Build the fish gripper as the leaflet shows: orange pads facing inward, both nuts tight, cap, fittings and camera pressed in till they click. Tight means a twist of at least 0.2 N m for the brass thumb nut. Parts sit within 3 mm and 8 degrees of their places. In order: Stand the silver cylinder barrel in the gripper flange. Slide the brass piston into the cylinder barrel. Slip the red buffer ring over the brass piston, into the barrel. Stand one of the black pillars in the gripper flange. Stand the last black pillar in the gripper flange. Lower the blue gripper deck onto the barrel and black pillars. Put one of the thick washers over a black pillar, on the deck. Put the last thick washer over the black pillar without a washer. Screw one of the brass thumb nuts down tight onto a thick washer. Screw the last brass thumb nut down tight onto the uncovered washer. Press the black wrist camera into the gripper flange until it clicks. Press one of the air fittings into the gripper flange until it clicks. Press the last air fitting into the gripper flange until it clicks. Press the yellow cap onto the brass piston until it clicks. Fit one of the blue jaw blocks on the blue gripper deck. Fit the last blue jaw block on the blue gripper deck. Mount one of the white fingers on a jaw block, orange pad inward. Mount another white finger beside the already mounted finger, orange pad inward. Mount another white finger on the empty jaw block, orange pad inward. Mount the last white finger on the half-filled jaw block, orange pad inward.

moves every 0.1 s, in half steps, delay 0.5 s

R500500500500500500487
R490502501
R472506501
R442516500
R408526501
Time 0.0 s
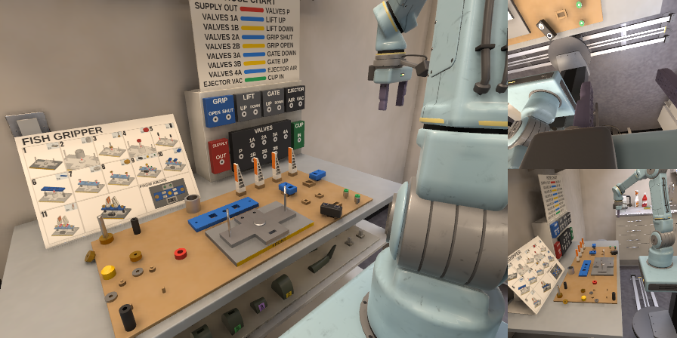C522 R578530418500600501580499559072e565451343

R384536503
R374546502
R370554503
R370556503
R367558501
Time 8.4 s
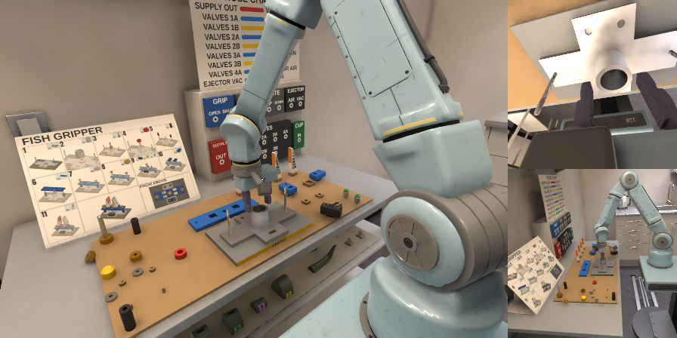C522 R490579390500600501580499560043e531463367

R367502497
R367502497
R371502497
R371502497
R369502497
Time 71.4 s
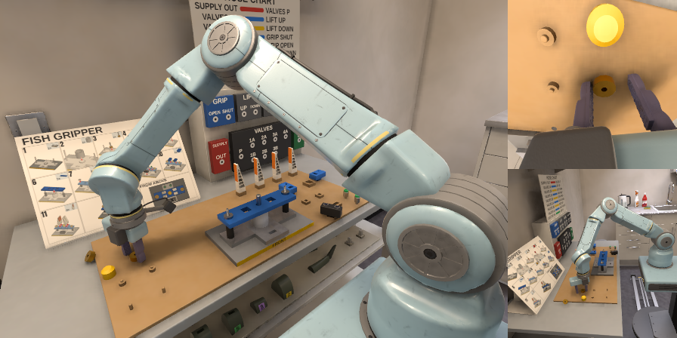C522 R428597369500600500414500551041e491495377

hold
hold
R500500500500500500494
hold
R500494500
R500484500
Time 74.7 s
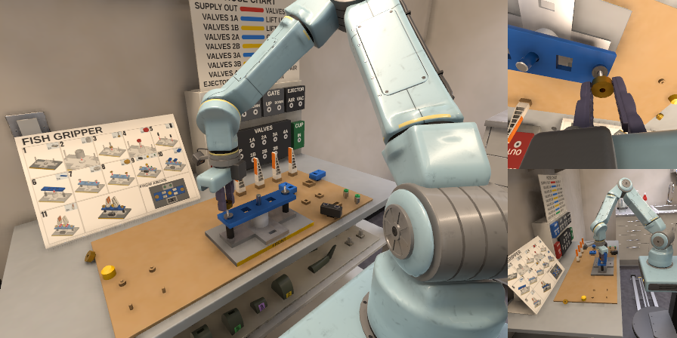C522 R480573383500600500455500411024e545474386

R500510500
R500508500
hold
hold
R504502498502532500500
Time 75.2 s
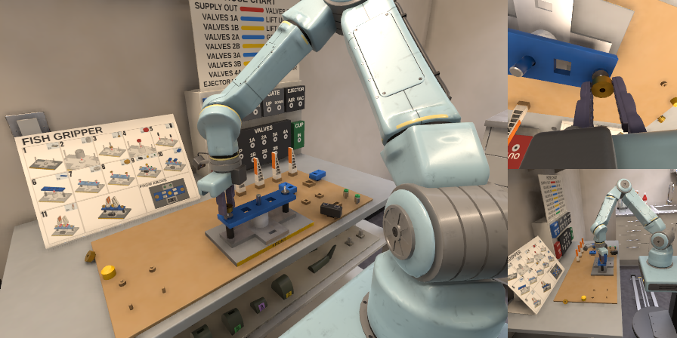C522 R480576383500600500455500411024e544475388

R506502495502566500500
R507502493500588498500e471462447
R507500491500602498500e459454434
R505500489502608498500
R503500490502606498500
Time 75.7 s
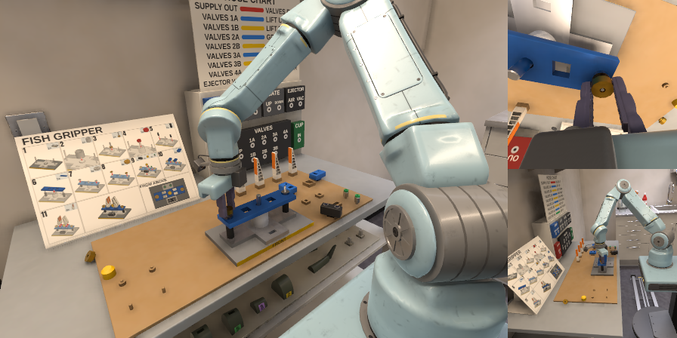C522 R480577383500600500447500415024e543475387

R499500488502608498500
R497500488502610498500
R495500488500612498500
R493500491500610498500
R489500493500612498500
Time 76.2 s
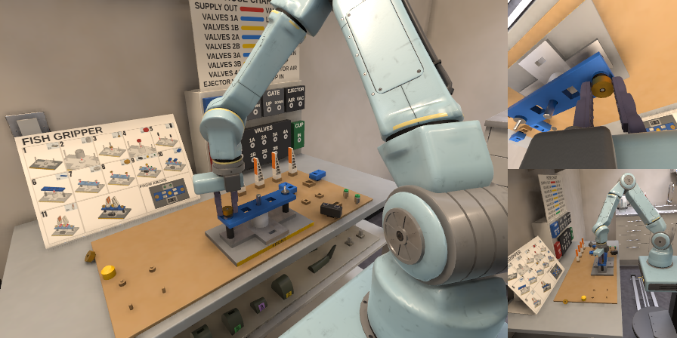C522 R482577381500600500400500493024e536466374

R487500493500616498500
R486500497502616498500
R486500499500616498500
R486500501500616500500
R486502505502616500500
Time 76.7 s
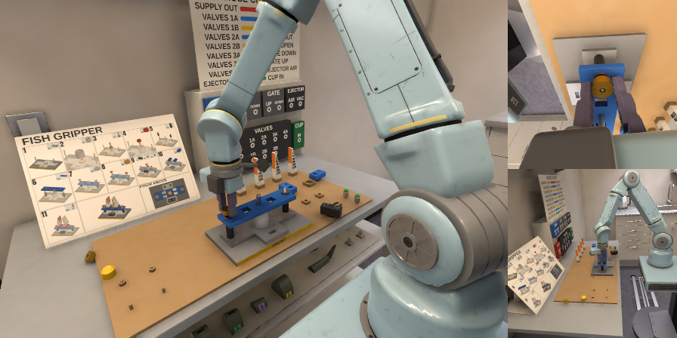C522 R481577378499600500445500584024e529462365

R487502507502618498500
R489500511500618498500
R491500513500616500500
R495500515502618500500
R497500514502618500500
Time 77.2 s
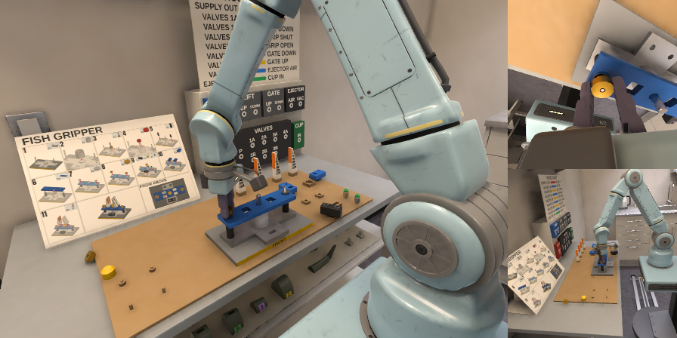C522 R478577378500600500551500586024e521461357

R499500514502618500500
R503500514502618498500e480504482
R505500514502618498500
R509500511502618500500
R511500509502616500500
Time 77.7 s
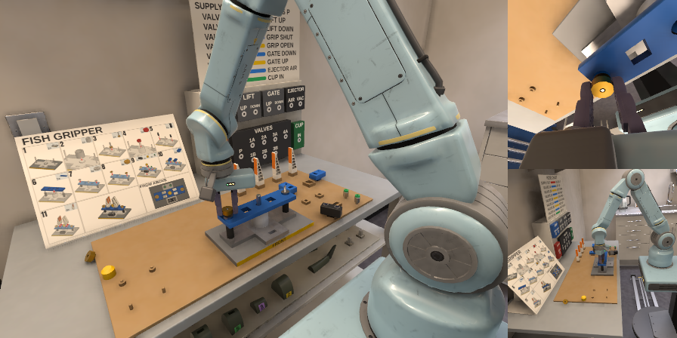C522 R476577381500600500600500492024e514461350

R511500507500618500500
R512500503502616500500
R512500501502618500500
R512500497502618500500
R510498495502610500500
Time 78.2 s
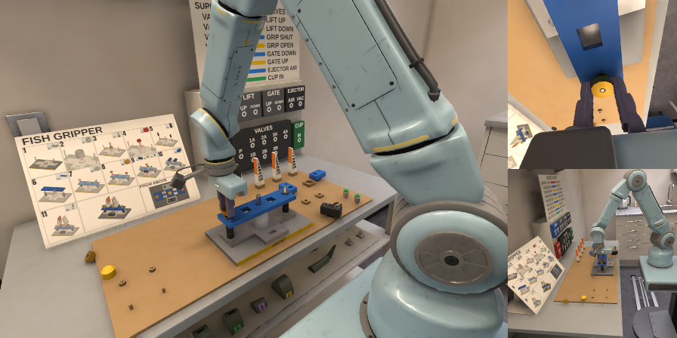C522 R477577383500600500546500411024e510462346

R508498495502592500500
R504498496502566500510
R502498498502532500500
hold
hold
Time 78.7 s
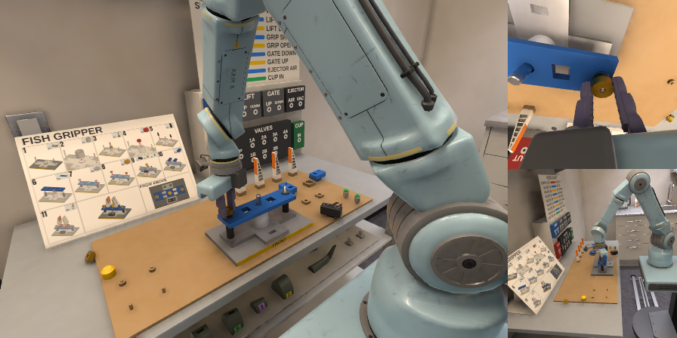C522 R481577383500600500433499425024e502464336

R500500502500484500500
R501500508498454500500e516494525
R499502512498424498500e522494536
R493502511500400500500
R486500505500388500500
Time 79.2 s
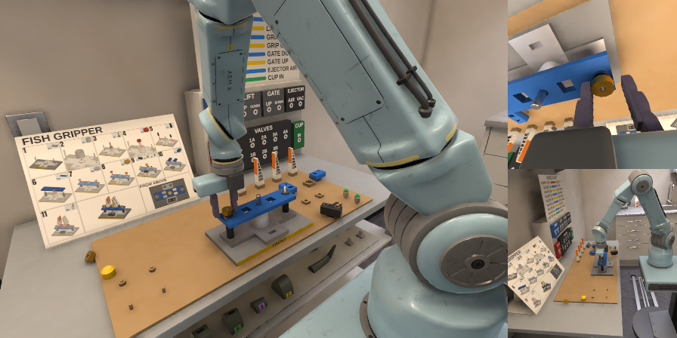C522 R481577382500600500414500449034e500465333

R484500504500384500500
R484500502498382500500
R484500498498382500500
R485500493500382500500
R487500489500382500500
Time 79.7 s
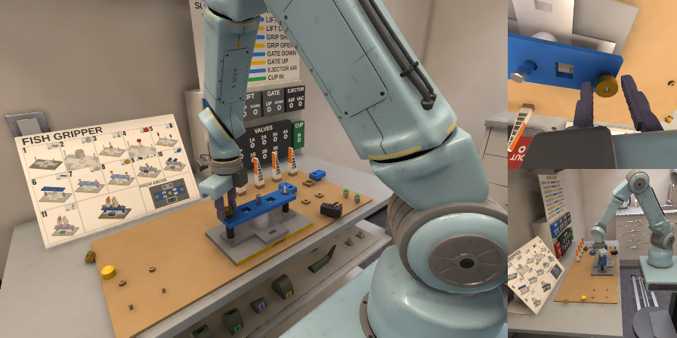C522 R480577384500600500471500404034e505463341

R491500489498384500500
R493502487498384500500
R494502484500382500500
R498500484500384500500
R504498483500382500500
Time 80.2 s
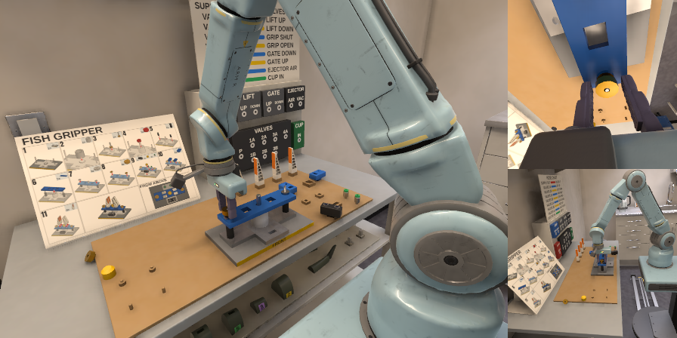C522 R476577383500600500575501434034e511462348

R509500485500382500500
R509500487500384500500
R511500489498382500500
R515500492498384500500
R516500496500382500500
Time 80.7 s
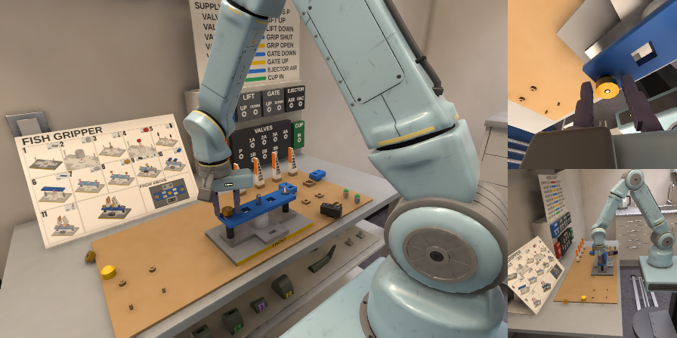C522 R475577379500600500592500538034e516462353

R516500498500382500500
R516500502498382500500
R515500507498386502500
R513500509498388502500
R511500511500388500500e534512539
